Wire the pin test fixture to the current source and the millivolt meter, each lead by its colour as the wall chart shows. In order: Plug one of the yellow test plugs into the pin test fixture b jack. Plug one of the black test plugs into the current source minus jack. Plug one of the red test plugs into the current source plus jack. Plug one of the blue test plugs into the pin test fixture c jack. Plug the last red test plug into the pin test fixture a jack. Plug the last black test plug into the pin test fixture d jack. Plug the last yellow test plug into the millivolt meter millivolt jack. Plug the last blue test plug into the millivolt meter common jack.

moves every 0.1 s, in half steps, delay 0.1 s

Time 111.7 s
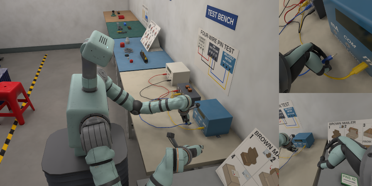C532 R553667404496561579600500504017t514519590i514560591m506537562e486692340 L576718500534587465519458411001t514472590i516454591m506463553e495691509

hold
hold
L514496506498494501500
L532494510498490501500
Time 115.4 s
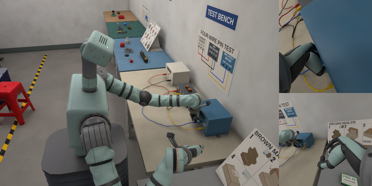C532 R553667404496561579600500504017t514519590i514560591m506537562e486692340 L591718503535588467524457413003t513473590i515453592m506462553e508674509

L477460512501504497500t500502500i500498500m500500499
L461442516501508493500t500503499i500498499
L445430515503512489500t500507500i498490499m500501504
L434426512504516487500t500511501i498486499m500502506
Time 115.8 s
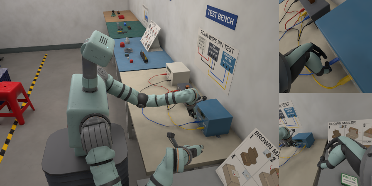C532 R553667404496561579600500505017t514519590i514560591m506537562e486692340 L583706507538586466517458411008t512477590i515449592m506462552e501684513

L428428508504518487500t499514502i498483500m500501505
L427434506506518486500t499510501m500500505e458546463
L429442505505518484500t499504500m500500505
L441454504506518486500t501501500m500500505
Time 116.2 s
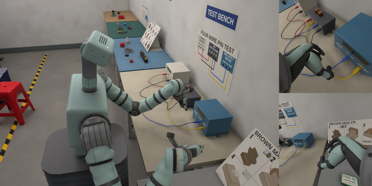C532 R553667404496561579600500504017t514519590i514560591m506537562e486692340 L570693508543583464501459409028t512489591i513434592m506463558e494692508

L455468501505518488500
L475484499503510492500
hold
hold
